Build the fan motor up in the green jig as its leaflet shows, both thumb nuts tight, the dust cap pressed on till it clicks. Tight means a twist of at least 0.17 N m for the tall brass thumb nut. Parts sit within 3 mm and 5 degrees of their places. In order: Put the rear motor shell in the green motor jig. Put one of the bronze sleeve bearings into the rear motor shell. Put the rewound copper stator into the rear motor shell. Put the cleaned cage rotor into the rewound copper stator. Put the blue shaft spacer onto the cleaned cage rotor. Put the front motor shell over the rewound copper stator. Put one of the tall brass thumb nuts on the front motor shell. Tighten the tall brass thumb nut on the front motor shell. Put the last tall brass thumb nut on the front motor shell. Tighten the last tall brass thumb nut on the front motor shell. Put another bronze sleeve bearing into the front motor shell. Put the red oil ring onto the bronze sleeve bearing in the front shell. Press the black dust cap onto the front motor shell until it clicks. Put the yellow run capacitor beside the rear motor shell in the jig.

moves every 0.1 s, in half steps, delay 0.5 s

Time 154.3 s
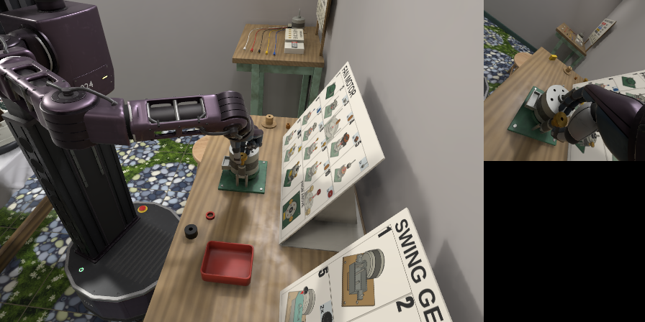C539 R499615400500600500536500593030t512518605i520560605m505560605r492534556l482533550e428567364

R500498502498504500500
R500500502500508500500t500502500i500499500m500499500
R500500502500516500500t501511497i499496499m500496498r500500499l500500499
R500500502500548500500t502518494i499492498m500493497r500500497l501500498
R500498502498582500500t501511497i499496499m500496499
R499498504500594500500t502510497i499496499l501500498e473428476
R499498506500586498500t502512497i499494499m500496499r500500498l500500498
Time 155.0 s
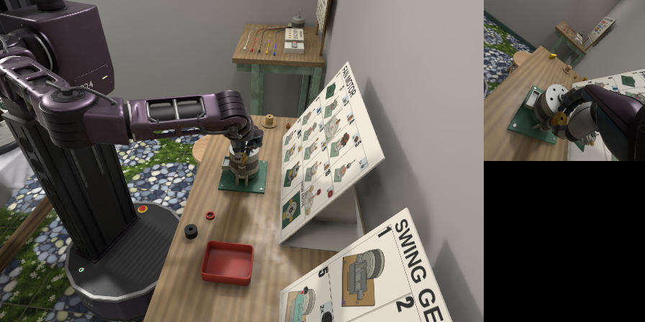C539 R499615400500600500538500592021t512522605i520556605m505556605r492534556l482533550e428566364

R499498506502580498500t502513496i499494498r500500498l500500498
R499498506502582500500t502514495i499493498m499495498r500500498l500500498e502466509
R499498504502584500500t503516495i499492498m499494498r500500498l500500498e508498508
R501498504500590500500t504514496i499493498r500500498
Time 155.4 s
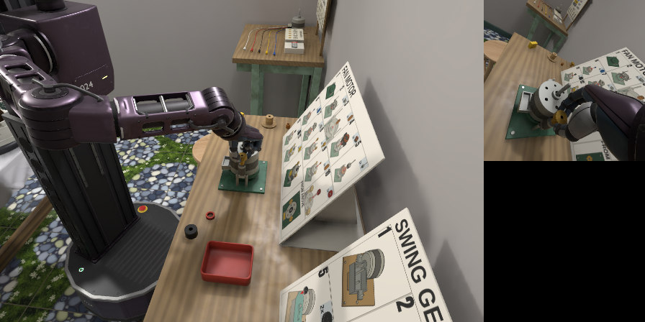C539 R499615399500600499571501571018t512525604i520556605m505555604r492534553l483533548e424563359

R501498504500602498500r500500498l500501498
R501498504500610500500t503512497m500496499r500501498e549488558
R502498502498616500500t503511497i500495499e555470578
R502498502498616500500m500497499l500501499e560456601
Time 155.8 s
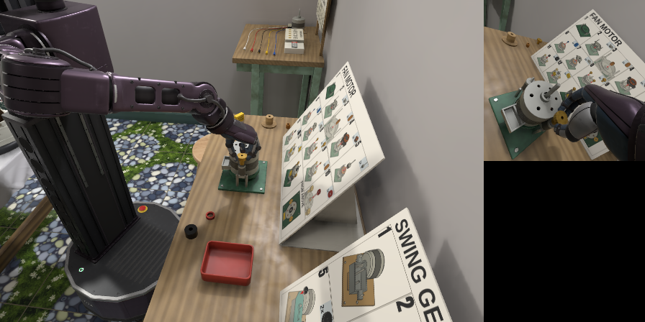C539 R499615400499600500598501522017t511525604i519555605m505554604r492533551l482533546e423550359

R502498502498618500500t503510497i500496499r499501499e556452619
R502496502498600500500t503508498i499497499m500498499e544470606
R502496502498558502500t503508499m500499500r500501500
R500498502500522502500r500501500
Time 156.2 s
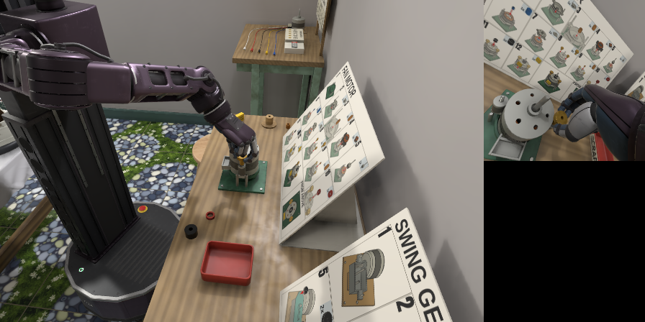C539 R499615400500600501589501454017t511525604i519555605m505554604r492534548l482534544e428550365

Rt504509498l500500501
R500498502t504508498i500498499
Rt503506499i500499500m500499500r500500501
R500498502500496500500t501502500i500499500m500499500e500494502
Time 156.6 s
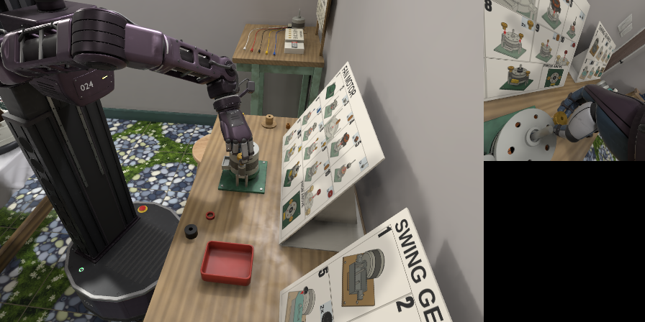C539 R499615400501600500536499407018t511524604i520555605m505554605r491535547l482535543e439542386

R500498502500488500500t500499500i500501500m500501500r500500499l500500499e496484501
R500498502500456502500t500497500i500503500m500503500r500500499
R500500502500418502500t500496500i500505500m500505500e469492436
R498500502502394502500t501495500m500505500r500500501l500500501e453524395
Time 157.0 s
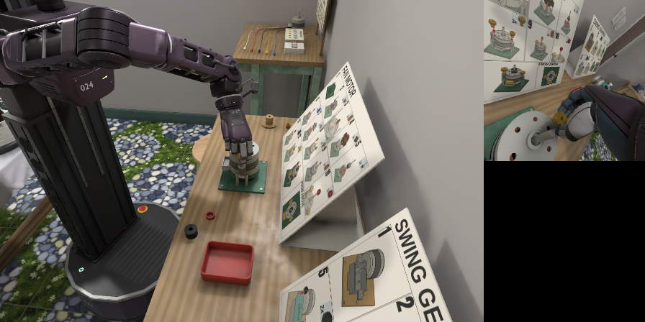C539 R499615400500600500532499405018t512524605i520555605m505554605r492536548l482535543e440542388

R498500502502388500500t501497500r500499505l501499505
R498500500500388500500l500499504
R500498502500386500500m501501500r500499503l500499502
R499498504500396500500r500500502l501499502
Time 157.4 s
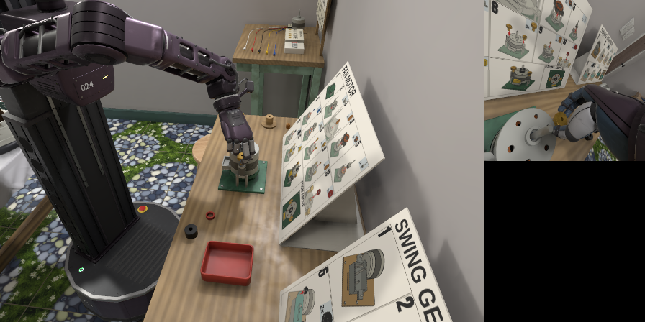C539 R499615400500600499551499414023t511521605i520557605m505556605r492535547l481535543e438539387

R500498502502412500500l501499502
R500500502502422500500r500500502
R502498502502424498500r500500502l500500502e488554473
R502500502500424500500e492592474
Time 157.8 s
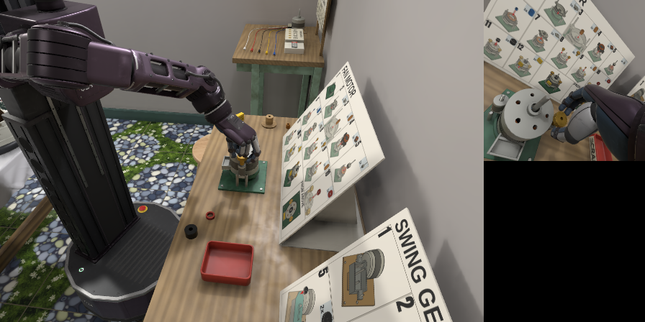C539 R499615400500600499597500475030t512518605i520560605m505560605r492534552l482534547e429543369

R500500500500420500500
R498500500500410500500
R499498504500402500500
R499500506500424498500
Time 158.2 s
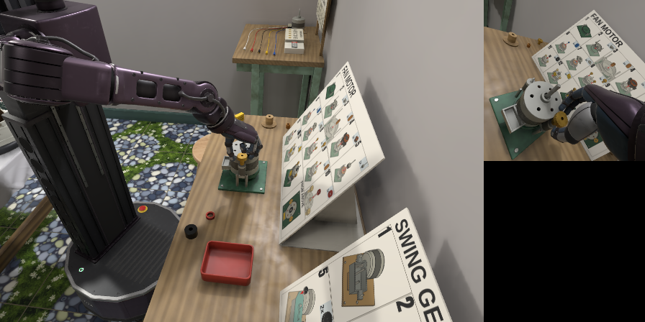C539 R499615400499600499593501535030t512517605i520560605m506561605r492534554l482532549e423546361

hold
R498498502500492500500
R498498502
hold
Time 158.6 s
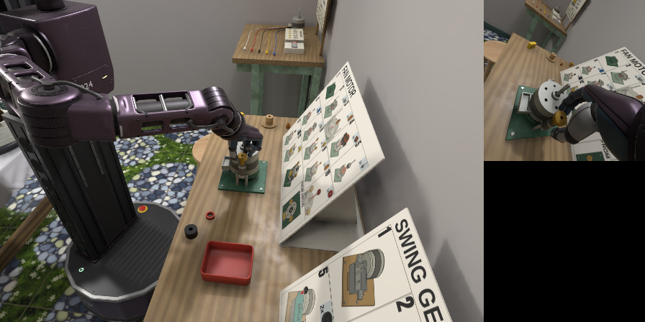C539 R499615399500600499558501581030t512517605i520560605m506561605r492534555l482533550e424562359

Rt500507499i500496500m500495500
R500500502498502500500
R500498502498504500500t500505500i500496500m500495500
R500498502500508500500t501506499m500498499
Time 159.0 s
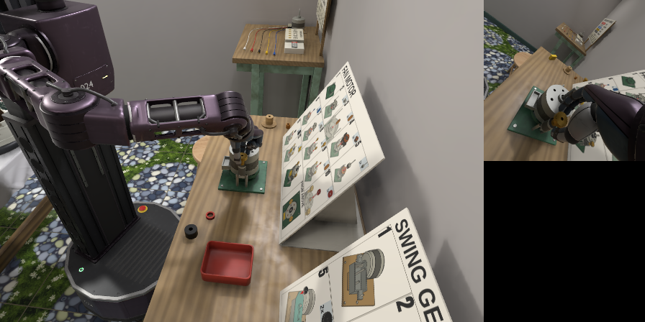C539 R499615400500600500537500593030t512517605i520560605m506561605r492534555l482533550e428567364

R500498502500524500500t502518494i499493498m499493497r500500498l500501498
R500500502498560500500t503522492i499491497m499491496l501500498
R499498504498588500500t503519493i499492497m499493497r500500498l501500498
R499498504500592498500t502519493i499491497m500493497r500500498l501500498e474428478
R499498504502584498500t503520492i498490497m500492497r500500498
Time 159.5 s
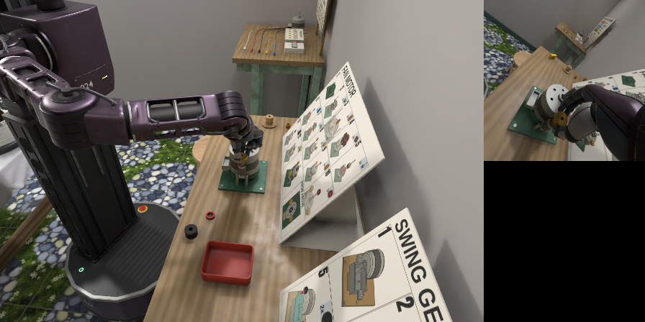C539 R499615400500600500538500593021t512522604i520556605m506556605r492534555l482533550e428567364

R499498504502580500500t503523491i498488497m500490497r500500498l500500498
R499498506502584500500t503522492r500500498l500500498e506478510
R501498504500588500500t503519493i499490497m500492497r500500498
R502498502500598498500t503515495i499493498m500494498r500500498l500500498
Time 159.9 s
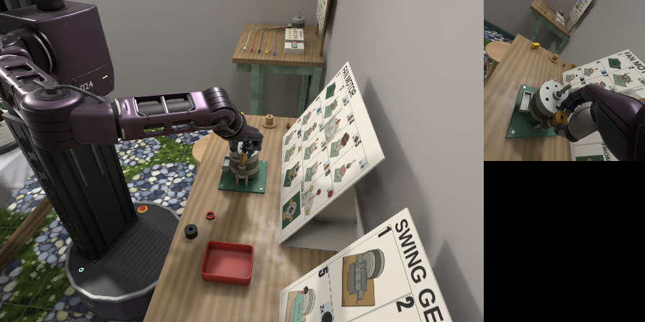C539 R499615399500600499562501578017t512526604i520555605m505554604r492534553l482533548e423563359

R502498502500606498500t503511498i499495499m500496499r500500498e540494544
R501498504500612500500t503507498i499497499m500498499r500501498l500501499e550484562
R502498502498616502500t503505499i500498500m500499500e557470584
R502500502498618502500t502504499i500499500e558454607
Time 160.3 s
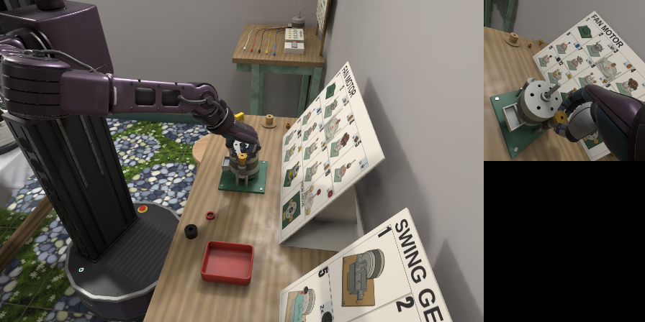C539 R499615400499600499597501524016t511526604i520555605m505554605r492534551l482533546e423551359

R500500502498616502500r499500501l500500501e555452623
R500498502498586500500e536466596
R500496502498542500500t502506499
R500498502t503506499m500499499r500500501
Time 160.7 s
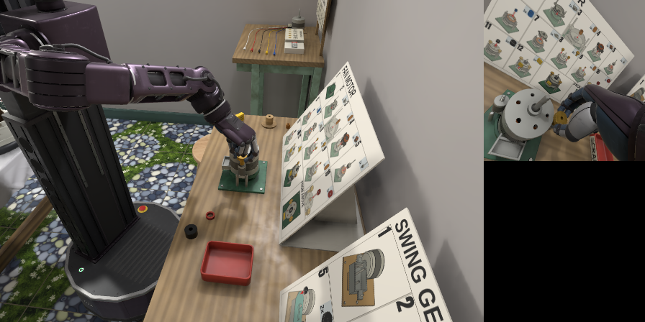C539 R499615400500600501590500455018t511524604i520555605m505554605r492534548l482533544e429550367

hold
hold
Rt502504499
Rt500501500i500499500m500499500
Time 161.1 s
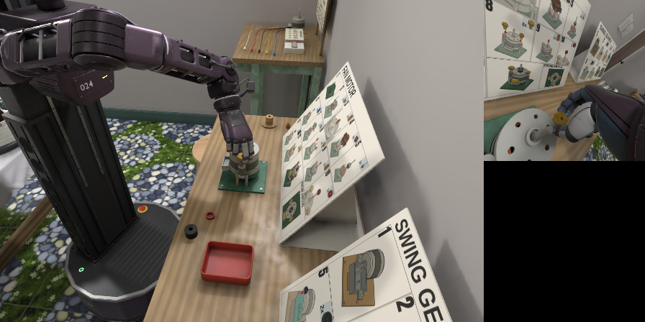C539 R499615400500600500537500407019t511523604i520555605m505555605r491535549l482534544e439541387

R500500500t500498500i500502500m500501500
Rt500496500i500504500m500504500
Rt500496500i500505500m500505500
Ri500504500
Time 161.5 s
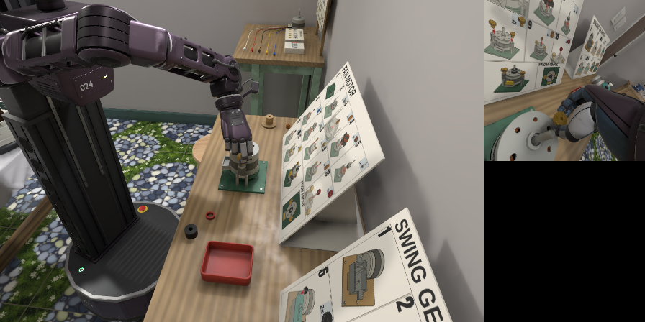C539 R499615400501600499532499405019t511523604i520555605m505555605r491535550l482534545e440541389

Rt501498500m500502500r500500501l500500501
Rm500501500r500499504l500500502
R499498504500488500500t502500500l500500503
R500498502500446500500r500499504
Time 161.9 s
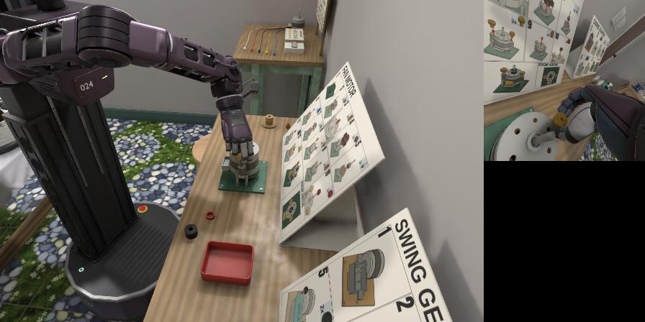C539 R499615400500600499532499405025t511520605i520557605m505557605r491535550l482534545e440541389

R498498502500406500500r500500502e463492426
R496500501502386500500m500501500r500500502l500500501e449514397
R498500502502384500500l500500501
R498498500500382500500
R498498502500386500500
